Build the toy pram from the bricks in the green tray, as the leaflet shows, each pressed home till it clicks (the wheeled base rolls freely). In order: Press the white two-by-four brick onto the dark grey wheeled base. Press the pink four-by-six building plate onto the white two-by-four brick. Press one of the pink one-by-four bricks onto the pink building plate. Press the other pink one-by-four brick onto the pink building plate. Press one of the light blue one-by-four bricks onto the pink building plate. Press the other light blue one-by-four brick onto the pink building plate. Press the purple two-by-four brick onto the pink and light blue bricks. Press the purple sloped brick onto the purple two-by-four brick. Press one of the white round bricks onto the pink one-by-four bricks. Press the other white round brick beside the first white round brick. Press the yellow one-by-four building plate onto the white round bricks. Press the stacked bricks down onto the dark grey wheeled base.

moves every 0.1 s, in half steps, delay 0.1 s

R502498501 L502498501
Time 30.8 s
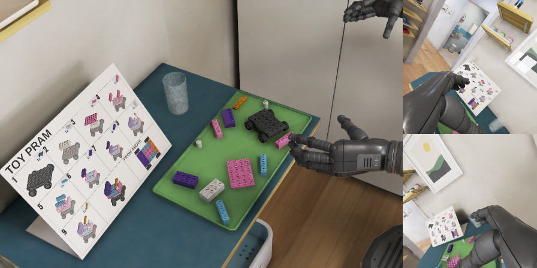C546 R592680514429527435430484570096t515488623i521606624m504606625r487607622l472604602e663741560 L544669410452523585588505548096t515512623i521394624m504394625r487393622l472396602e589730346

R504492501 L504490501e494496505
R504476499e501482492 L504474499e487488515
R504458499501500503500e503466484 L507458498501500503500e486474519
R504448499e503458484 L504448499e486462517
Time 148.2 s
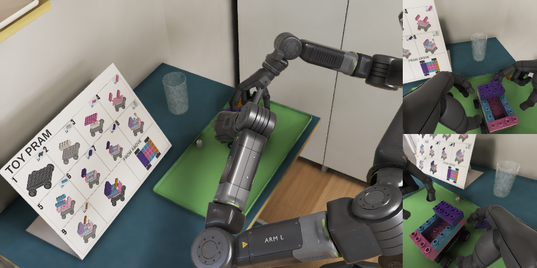C546 R516743502498580440401509514069t515505624i524589625m506589625r490540566l478540559e616730523 L506731472528584546591492459044t515483624i524424625m507424625r490460566l479461559e493717372

R483494507516464501500 L503546484533492483500e533550424
R483494507516466503500 L505544497530492484500
R484494505516464503500 L506538506525494487500
R483494507516464503500 L505522506
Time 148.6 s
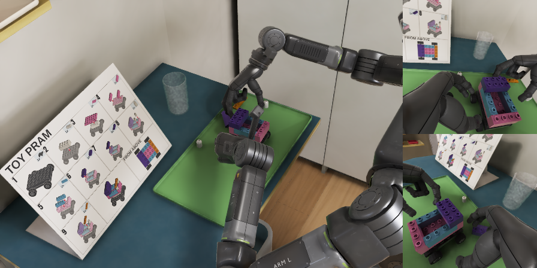C546 R512743504512586451401507489069t515505624i524589625m506589625r490540566l478539560e605725524 L507740471534567565592490462044t515483624i524424625m507424625r490460566l479461559e499729356

R483496507515464505500
R484496505515466507500 L503498499500500500500
R484496505515464507500
R484494505514464509500
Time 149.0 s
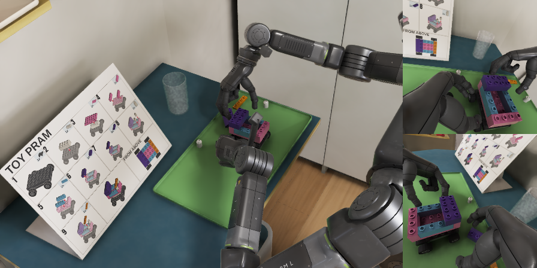C546 R509742506520592465407507464069t515505624i524589625m506589625r490540566l478539560e595719523 L507742471535565568592490462044t515483624i524424625m507424625r490460566l479461559e502732354

R486494506512464508500 L501498498
R486496506512464510500
R486496506512464510500
R486496504511464512500
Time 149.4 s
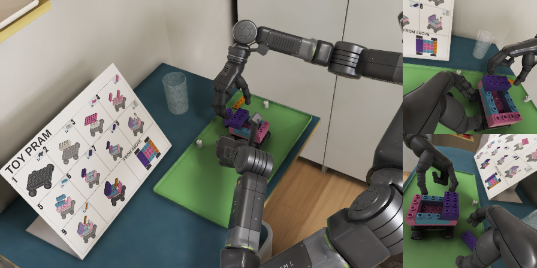C546 R505742508522595479420505441069t515505624i524589625m506589625r490540566l478539560e587714520 L507742471535565568592490462044t515483624i524424625m507424625r490460566l479461559e502732354

R486496504511464512500
R486496506511464512500
R487496506508464513500
R486496506508464515500
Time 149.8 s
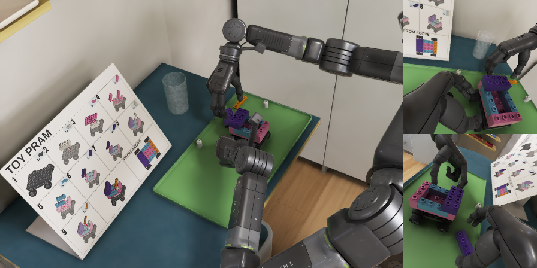C546 R502742510517598492438505422069t515505624i524589625m506589625r490540566l478539560e580709517 L507742471535565568592490462044t515483624i524424625m507424625r490460566l479461559e502732354

R487498506508464515500
R488498505506464514500
R491500503504464514500
R494502500504464514500
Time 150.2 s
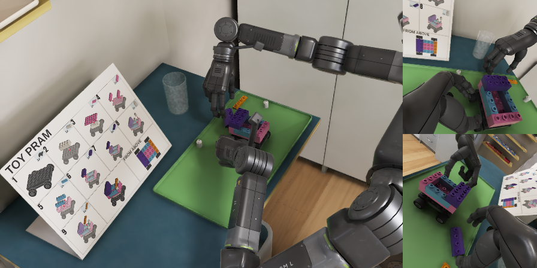C546 R498742511508600500461503408069t515505624i524589625m506589625r490540566l478539560e574704514 L507742471535565568592490462044t515483624i524424625m507424625r490460566l479461559e502732354

R502506494503464516500
R509506492503464516500
R513506494501466515500
R514506494500466515500
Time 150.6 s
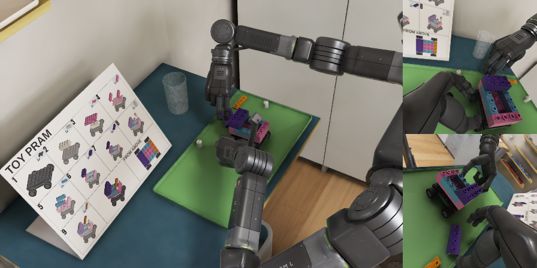C546 R498743511496600503486502401069t515505624i524589625m506589625r490540566l478539560e572703512 L507742471535565568592490462044t515483624i524424625m507424625r490460566l479461559e502732354

R514508496498464514500
R509508497498466514500
R507510498498470514500
R504506499498482508500
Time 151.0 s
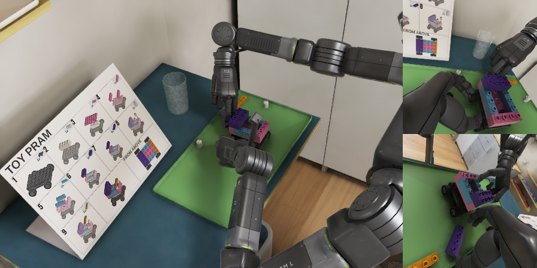C546 R499745510485599499511501401069t515505624i524589625m506589625r490540566l478539560e572705512 L507742471535565568592490462044t515483624i524424625m507424625r490460566l479461559e502732354

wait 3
R503498499
hold
L502498501
R503498499 L504498501
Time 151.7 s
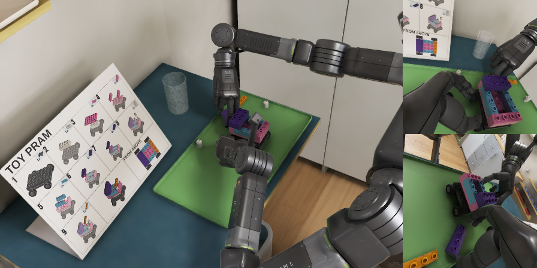C546 R500746510483599498516500401069t515505624i524589625m506589625r490540566l478539560e572705512 L507742471535565568592490462044t515483624i524424625m507424625r490460566l479461559e502732354

hold
hold
hold
R503512503 L503508505
R506524506 L505518512
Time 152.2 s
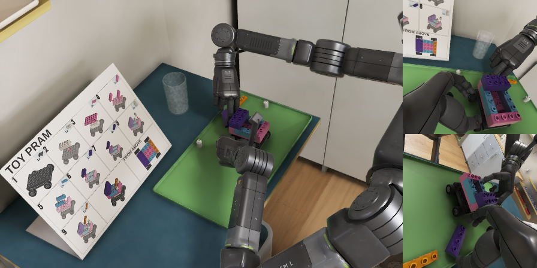C546 R500746510483599498516500401069t515505624i524589625m506589625r490540566l478539560e572705512 L508742471535565568592490462044t515483624i524424625m507424625r490460566l479461559e502732354

R505526504 L506522514
R504520501 L505520512
R503514499 L503518505
R503508499 L502514501
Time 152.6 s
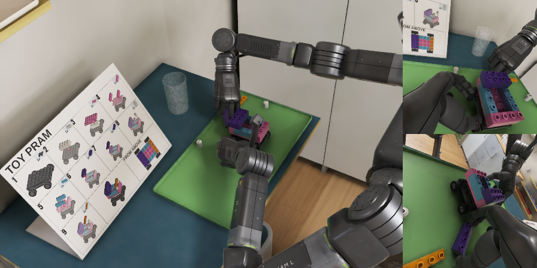C546 R500751511483599497516500401069t515505624i524589625m506589625r490540566l478539560e572707511 L508746474535565568592490462044t515483624i524424625m507424625r490460566l479461559e504734356

R503502499 L503506499
Lt498500500
L502504501500500500500t497500500i500499500
hold
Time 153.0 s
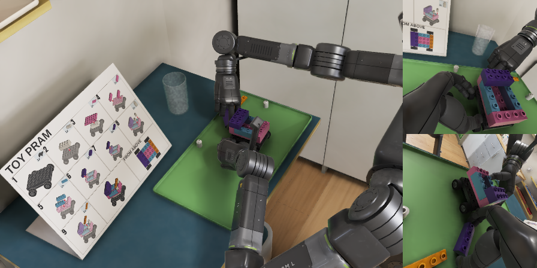C546 R500753510483599498516500401069t515505624i524589625m506589625r490540566l478539560e572707511 L508748474535564568592490462044t517483624i524424625m507424625r490460566l479461559e504735356

Lt496500500
hold
Rt500506500i500496500m500495500 Lt495500500i499499501
Rt500507500i500495500
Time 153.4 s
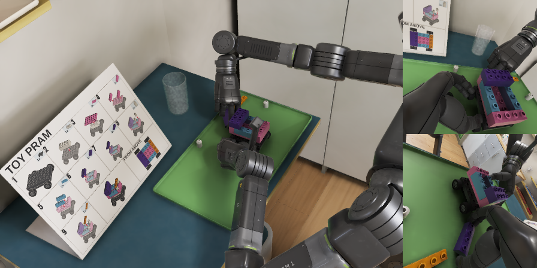C546 R500753510483599498516500401069t515505624i524589625m506589625r490540566l478539560e572707511 L508748474536564568592490462044t517483624i524424625m507424625r490460566l479461559e504735356

Rm500495500
Rt500501500i500495500m500499500 Lt494500500
Rt501507500i500497500m500497500
Rt501515499i499494500m500494499r500500497l501501498 Li500498500
Rt502523498i499491500m500490499 Lt494500500
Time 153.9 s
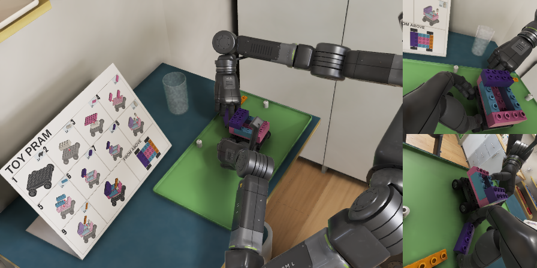C546 R500753510483599498516500401060t515509624i524585625m506585625r490540566l478539560e572707511 L508748474535564568592490462044t516483625i523425626m507424625r490460566l479461559e505735356

Rr500500497l501501497
Rt501521497i499489499m500489498r500500497 Lt493500499i500498500
Ri499488499l500500498
Rr500500497l500500498 Li500498500
Lm500500501
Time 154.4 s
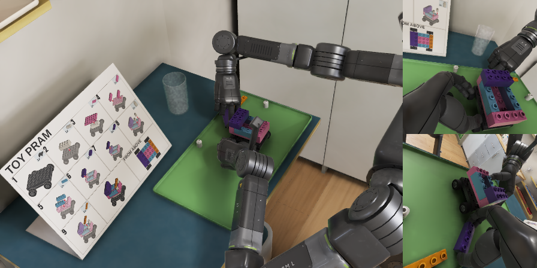C546 R500753510483599498516500401058t515511624i524584626m507585625r490540561l479540556e572707511 L508748474536564568592490462044t516483624i523424625m506424625r490460566l479461559e504735356

Ri499489499r500500497l500501498 Lt492500500i500497500
R500490500500504500500
R497466501500512500500r500501498l500501498
R491440501500520500500e509482518
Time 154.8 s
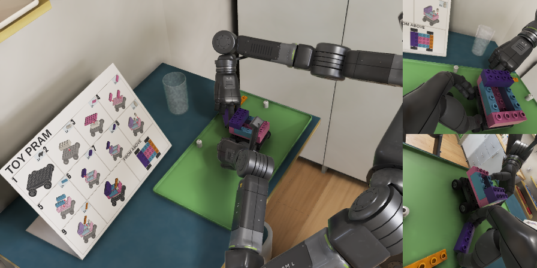C546 R500752510483599498515500401058t515511624i524584625m507584625r491540558l479541554e572707511 L508748474535564568592490462044t516483625i524423625m506424625r490460566l479461559e505735356

R479416502500528500500 Lt491500499
R475406492500534500500r499501499l500501498 Li500499500
R483402469500536500500 Lm500499500
R502416448500536500500 Li500500501
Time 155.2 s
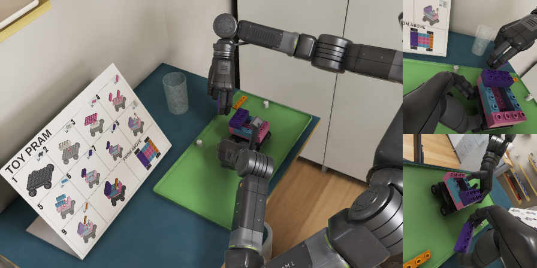C546 R496736510483599501496500400058t515511624i524584625m507584625r490541557l478542552e573702514 L508748474536564568592489462045t516483625i524422625m506424625r490460566l479461559e504735356

R526442431498536499500r500501499 Lt491499499
R547466425498534499500 Li500501500
R556490430498534499500e557544526
R552506443498534499500e554540521 Lt491499499
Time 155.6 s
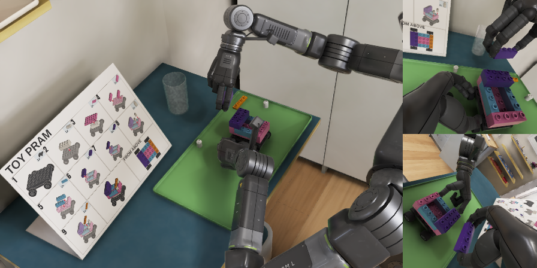C546 R500723497484599506470501405058t515511624i524584625m507584625r490542556l478542551e580708519 L508748474536564568592490462045t515483624i524423626m506424625r490460566l479461559e504735356

R537518463498526499500
R518522483498516499500
R506514494 Lt491498499
hold
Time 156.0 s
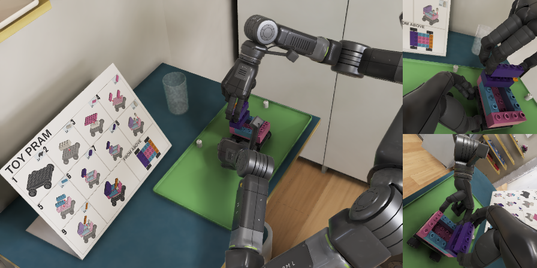C546 R508726489486599508452500412058t515511624i524584625m507584625r490542556l478542551e589715522 L508748474536564568592489462045t515483624i524423625m506424625r490460566l479461559e504735356

hold
hold
R502498501500504500500
R501498503502506501500
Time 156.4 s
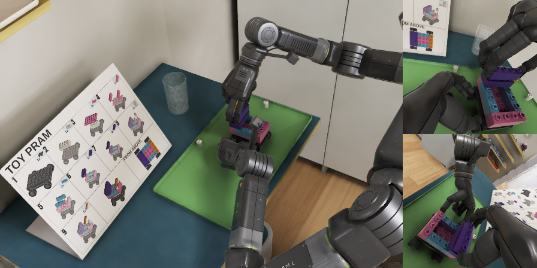C546 R508727489486599508452500412058t515511624i524584625m507584625r490542556l478542551e590715522 L508748474536564568592489462045t515483624i524423625m506424625r490460566l479461559e504735356

R502500501
Lt491497499
R500502500
R500504500
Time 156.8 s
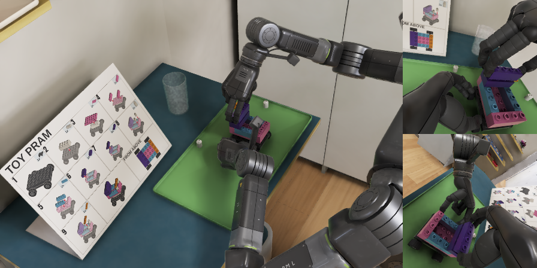C546 R508727489486599509449500414058t515511624i524584625m507584625r490542556l478542551e590715522 L508748474536564568592489462045t515483624i524423625m506424625r490460566l479461559e504735356

R503504499
R503504499
hold
hold
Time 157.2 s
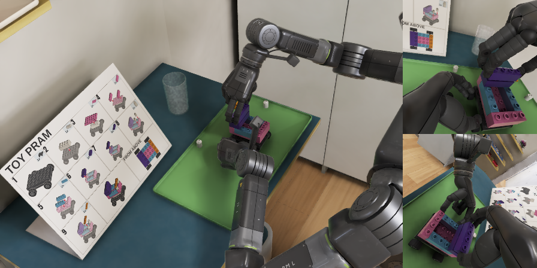C546 R508728489486599509449500414058t515511624i524584625m507584625r490542556l478542551e590716522 L508748474536564568592489462044t515483624i524423625m506423625r490460566l479461559e504735356

Lt490498499
Rt501527496i500487499m499487498
R500508500t502538491i499481498m499482496
R500514500t503540490m499481496
R502518501t503541489i498480497m500480495 Lm501501501
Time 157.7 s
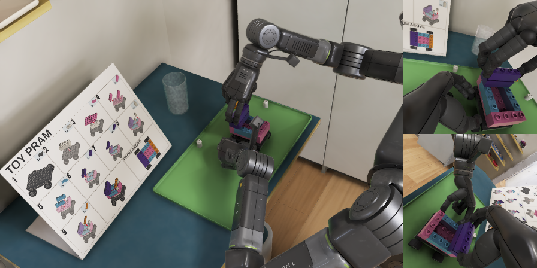C546 R508728489486599509449500414058t514511624i524584625m506584625r490542556l478542551e590716522 L508748474536564568592489462044t515482624i524423625m506423625r490460566l479461559e504735356

R502522501
R500526500
R499528502
hold
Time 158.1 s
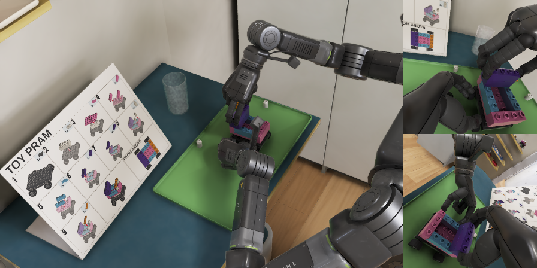C546 R508729489485598509449500414057t514511624i523583625m506583625r490542556l478542551e591717522 L508748474536564568592489462044t515482624i524423625m507423626r490460566l479461559e505735356

R499522502 Lt490499499m500502499
R499516502
R499508502
R499504502
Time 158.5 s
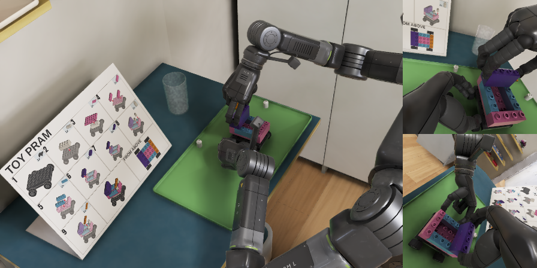C546 R508729489485598509449500414057t514511624i523583625m506584625r490542556l478542551e591717522 L509747474536564568592489462044t515482624i524423625m507424626r490460566l479461559e504735356

R499500502 Lt491499499
hold
hold
R502500501
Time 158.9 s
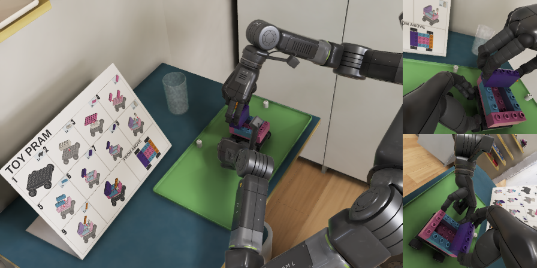C546 R508729489486599509449501414057t514511624i524583625m506584625r490542556l478542551e590716522 L508747474536564568592489462044t515482624i524423625m507424625r490460566l479461559e504735356

Rt502528495i499487499m500487498
Rt500507500i500497500m500497500
Rt500499500i500501500m500501500 Lt491499500
Rt500499500i500501500m500501500
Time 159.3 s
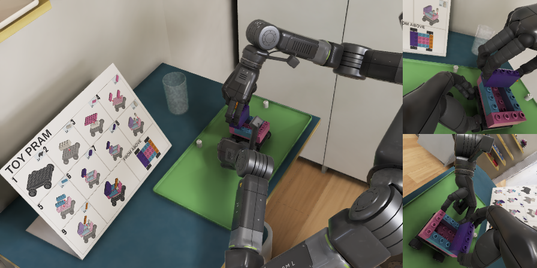C546 R508729489486599509449501414059t514510624i524585625m506585625r490542556l478542551e590716522 L508747474536564568592489462044t515483624i524423625m506424625r490460566l479461559e504735356

Rt500499500i500502500m500501500
Rt500498500i500502500m500502500 Lt492499499m500499500
Rt500492500i500506500m500507500r500499502l500499501
Rt501491500i500508500m500510500r500497503l501497503
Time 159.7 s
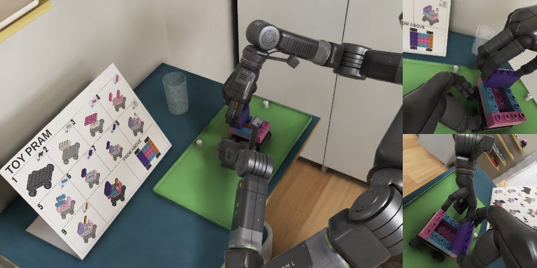C546 R508729489486599509449500414064t514508624i524587625m506587625r490542556l478542551e591716522 L508747474536564568592489462044t514483625i524423625m507424625r490460566l479461559e504735356

Rt501494500i500505500m500506500r500498506l500499504
Rt501499500i500501500m500501500r500499504l501498504
Ri500498500m500497500r500500503l500499506
Rr500500502 Lt493498499
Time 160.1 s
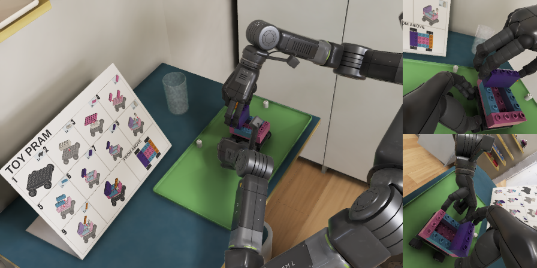C546 R508729489486599509449500414078t515501624i524593625m506594625r490540561l478540555e591716522 L508747474536564568592489462045t514483625i524423625m507424625r490460566l479461559e504735356

R500494500r500500502l500500503
R500486500r500500502
R501476498r500500502 Lt493498499
R503468499r500500502
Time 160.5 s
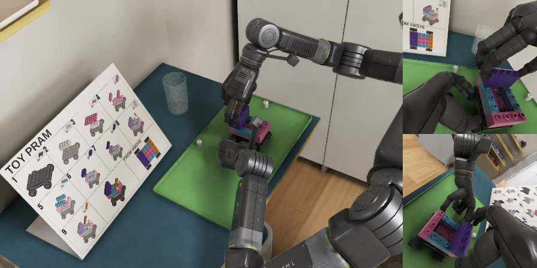C546 R508727489486599509449500414075t515501624i524592625m506592625r490540564l478539559e590716522 L508747474536564568592489462044t515483624i524423625m507424625r490460566l479461559e504735356

R503468499r500500502 Lt494498499
R503480499
hold
hold
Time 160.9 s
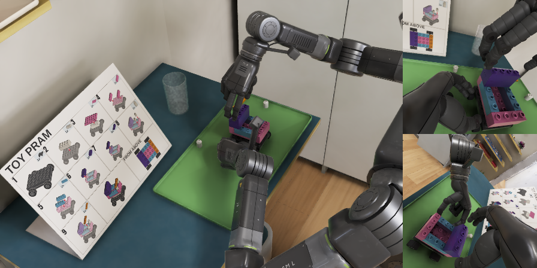C546 R508723489486599509449500414075t515501624i524592625m506592625r490540566l478539559e589713522 L508748474536564568592489462044t515482624i524423625m507423625r490460566l479461559e504735356

hold
R484494497499506496500t500502500i500498500m500499500 Lt494500500m499500500
R466492493496512492500t500508500i500493500m500493500
R445510489494514492500t500513500i500487500m500488500
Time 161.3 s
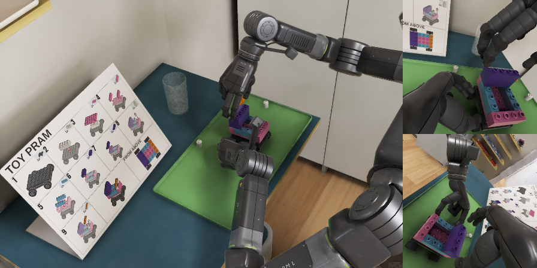C546 R506722489488599508447501415074t515502624i524590625m506591625r490540566l478539559e587712522 L508748474536564568592489462043t515482624i524423625m506423625r490460566l479461559e504735356

R431536486495514494500t500513500i500487500m500488500 Lt494500500
R425550486495514494500t500512500i500488500m500488500 Lt494500500m501500500
R425554486495514494500t500510500i500489500m500488500
R428558488495514494500t500509500i500495500m500495500 Lt494500500
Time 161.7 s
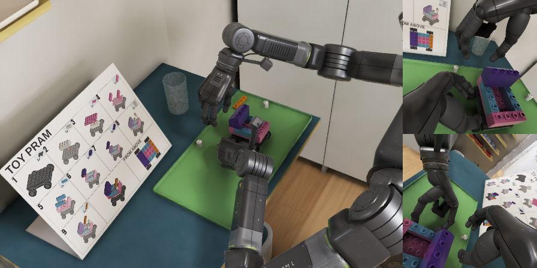C546 R491730486495600505438501421043t515518624i524575625m506576625r490540566l478539559e578711515 L508748474536564568592489462044t515483624i524423625m506423625r490460566l479461559e504735356

R433560487495514496500t500502500i500496500m500495500
R451556491495514496500t500502500i500498500m500497500
R468550496495512496500t500501500m500498500
R485530500498508499500t501511498i499494499m500495499r500501498l501500499
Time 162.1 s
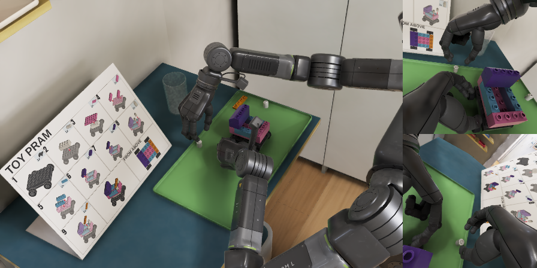C546 R479742483500600501431501428032t515523624i524569625m506569625r490540566l478539559e569711505 L508748474536564568592489462045t516483625i524423625m507423625r490460566l479461559e504735356

Rt500501500i500499500m500499500r500501500l501500500
R502500501t500507499i500497499m500496499r500500499l500500499
Rt499496501i500503501m500502501r500500501l500500501
hold
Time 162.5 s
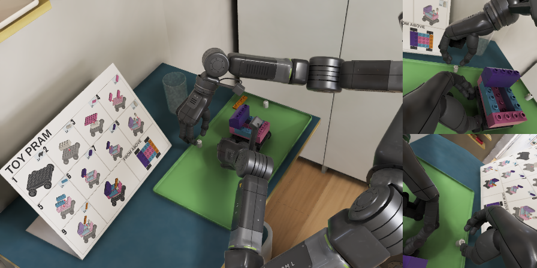C546 R477745483500600501429500429022t516529624i524566625m506566625r490540565l479539559e568712503 L508748474536564568592489462045t515483625i524423625m507423625r490460566l479461559e504735356

R503498503
R504500508m500501500
R505504510 Lt494498499
R504514508
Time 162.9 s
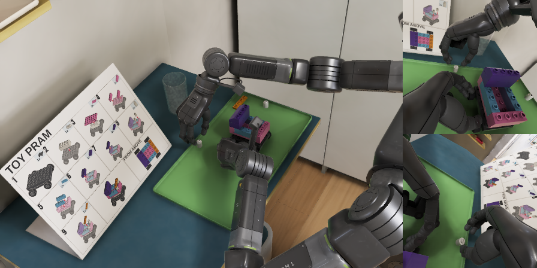C546 R478746484500600501429500429029t515525624i523569626m506569626r490540566l479539560e568712503 L508748474536564568592489462045t516483625i524423625m507423625r490460566l479461559e504735356

R501520503
R502522501
R502520501
R502514501
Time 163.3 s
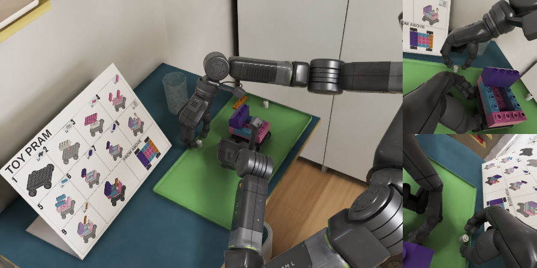C546 R478750485500600501429500429029t515525624i523569626m506569625r490540566l479539560e568713503 L508748474536564568592489462044t516482624i524423625m507423625r490460566l479461559e504735356

R502508501
hold
hold
Lt494500500
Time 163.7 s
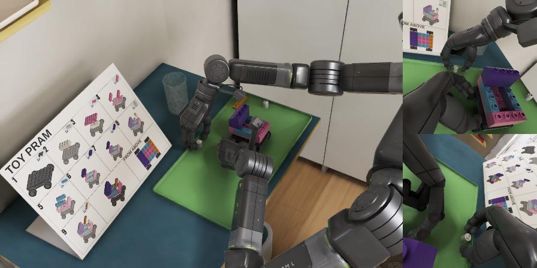C546 R478752485500600501429500429029t515525624i523569626m506569625r490540566l479539560e569714503 L508748474536564568592489462044t516482624i524423625m507423625r490460566l479461559e504735356

hold
hold
hold
hold
